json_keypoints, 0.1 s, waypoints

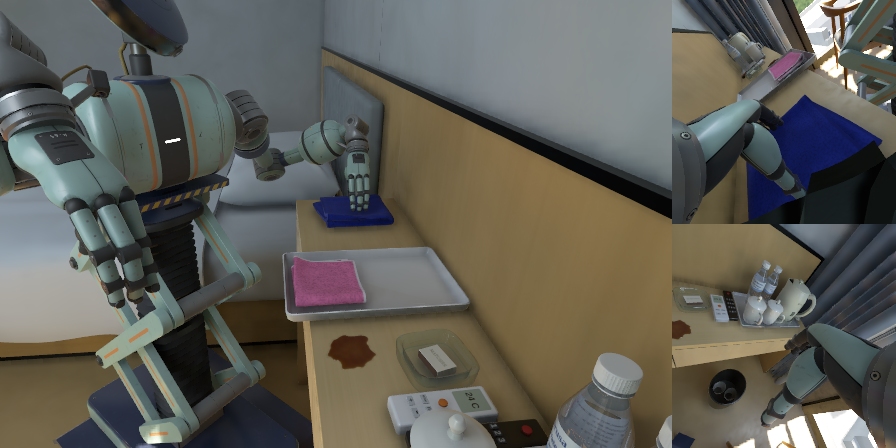R 459 -288 268, 0 0 -100, 100 0 0, 96, tips 15 -12 123, 21 106 124, 4 106 125, -13 107 122. L 223 474 45, 5 -5 -100, -66 75 -7, 96, tips 15 12 123, 21 -106 124, 4 -106 125, -13 -107 122. Camera 856 -445 489, -55 72 -42, 79 61 3
{"right": {"points": [459.0, -288.2, 388.4, 401.0, -288.4, 268.4, 517.0, -288.4, 268.4], "thumb": [14.9, -12.0, 123.1], "index": [21.1, 105.6, 124.2], "middle": [3.9, 106.3, 125.3], "ring": [-12.5, 106.7, 121.6]}, "left": {"points": [216.4, 480.3, 164.6, 184.5, 517.4, 40.6, 261.3, 430.9, 49.2], "thumb": [15.0, 12.0, 123.1], "index": [21.1, -105.7, 124.2], "middle": [4.0, -106.2, 125.3], "ring": [-12.5, -106.9, 121.5]}}

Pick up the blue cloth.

{"right": {"points": [459.8, -288.4, 388.4, 401.8, -288.5, 268.3, 517.8, -288.5, 268.4]}, "left": {"points": [216.0, 480.3, 148.6, 184.0, 517.2, 24.6, 261.5, 431.3, 33.3]}}
